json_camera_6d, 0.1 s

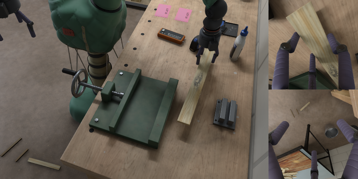R -377 -186 759, 0 61 79, 94 27 -21, 102. L 310 -137 1029, 6 63 78, 91 28 -30, 65. Camera 785, 0 -61 -79
{"right": {"position": [-0.377, -0.186, 0.759], "rotation": [0.341, -0.744, 0.575, 0.940, 0.269, -0.209], "gripper": 0.102}, "left": {"position": [0.310, -0.137, 1.029], "rotation": [0.410, -0.724, 0.554, 0.910, 0.285, -0.301], "gripper": 0.065}}

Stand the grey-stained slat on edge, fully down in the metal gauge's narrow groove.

{"right": {"position": [-0.377, -0.186, 0.759], "rotation": [0.341, -0.743, 0.576, 0.940, 0.268, -0.210], "gripper": 0.102}, "left": {"position": [0.313, -0.150, 0.996], "rotation": [0.400, -0.727, 0.559, 0.887, 0.154, -0.434], "gripper": 0.055}}
